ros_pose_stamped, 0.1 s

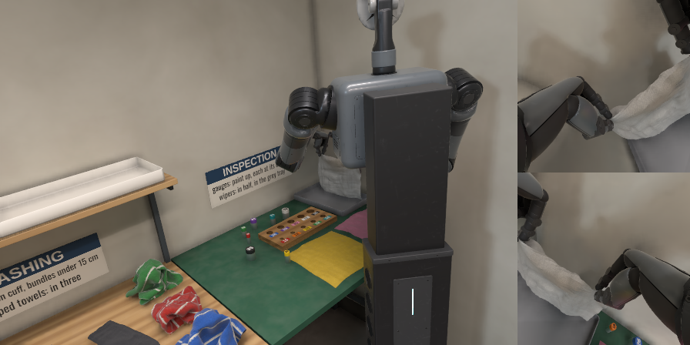R 565 -34 197, 24 7 -97, 72 -69 13, 0, tips 17 30 124, 23 44 123, 6 45 63, -14 43 56. L 703 89 211, 20 -3 -98, -60 78 -14, 0, tips 17 -27 123, 23 -43 122, 6 -45 63, -14 -43 56. Base. Camera -1007 341 770, 94 4 -34, -1 -99 -13
right_pose: {position: {x: 0.5654, y: -0.0342, z: 0.1975}, orientation: {x: 0.909, y: 0.396, z: 0.125, w: 0.019}}
right_gripper: {position: 0.0000}
right_thumb: {thumb_x: 0.0168, thumb_y: 0.0299, thumb_z: 0.1239}
right_index: {index_x: 0.0232, index_y: 0.0442, index_z: 0.1227}
right_middle: {middle_x: 0.0056, middle_y: 0.0452, middle_z: 0.0632}
right_ring: {ring_x: -0.0135, ring_y: 0.0426, ring_z: 0.0563}
left_pose: {position: {x: 0.7034, y: 0.0891, z: 0.2112}, orientation: {x: -0.326, y: 0.940, z: -0.046, w: 0.088}}
left_gripper: {position: 0.0002}
left_thumb: {thumb_x: 0.0167, thumb_y: -0.0270, thumb_z: 0.1230}
left_index: {index_x: 0.0231, index_y: -0.0425, index_z: 0.1216}
left_middle: {middle_x: 0.0056, middle_y: -0.0450, middle_z: 0.0634}
left_ring: {ring_x: -0.0135, ring_y: -0.0426, ring_z: 0.0562}
base: {forward: 0.0000, left: 0.0000, turn_left: 0.000}

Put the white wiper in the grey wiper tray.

right_pose: {position: {x: 0.5640, y: -0.0344, z: 0.1893}, orientation: {x: 0.910, y: 0.397, z: 0.121, w: 0.021}}
right_thumb: {thumb_x: 0.0179, thumb_y: 0.0384, thumb_z: 0.1216}
right_index: {index_x: 0.0232, index_y: 0.0395, index_z: 0.1205}
right_ring: {ring_x: -0.0134, ring_y: 0.0427, ring_z: 0.0562}
left_pose: {position: {x: 0.7022, y: 0.0889, z: 0.2090}, orientation: {x: -0.325, y: 0.940, z: -0.046, w: 0.088}}
left_thumb: {thumb_x: 0.0178, thumb_y: -0.0303, thumb_z: 0.1226}
left_index: {index_x: 0.0232, index_y: -0.0397, index_z: 0.1204}
left_middle: {middle_x: 0.0056, middle_y: -0.0450, middle_z: 0.0633}
left_ring: {ring_x: -0.0134, ring_y: -0.0426, ring_z: 0.0561}
base: {forward: 0.0001, left: 0.0000, turn_left: 0.000}
